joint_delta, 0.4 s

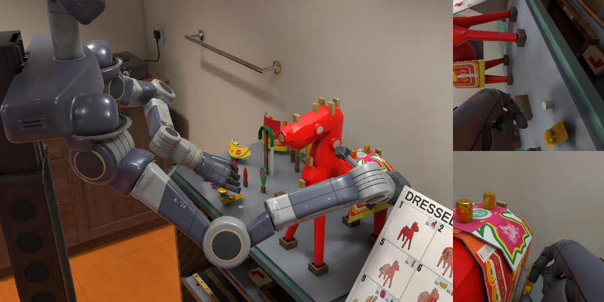R joints 28 60 -29 50 69 -66 -20, 699 -203 156, 7 49 -87, 92 29 24, 8, tips 17 30 107, 18 62 108, 6 45 62, -10 43 56, -22 42 51. L joints 50 62 -125 128 -8 -74 29, 406 107 65, 58 38 -72, -55 83 0, 15, tips 17 -26 106, 17 -68 108, 6 -44 74, -10 -40 66, -21 -39 59. Torso joints 513. Base. Camera 134 -1200 832, 18 88 -44, 98 -21 -4

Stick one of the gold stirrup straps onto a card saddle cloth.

R499500500500500500501492t501509495i501492497m500500500r500500500l501500500 L502501498500499502501500t500500501i500500500m500500500r500500499l500500500 B500500500
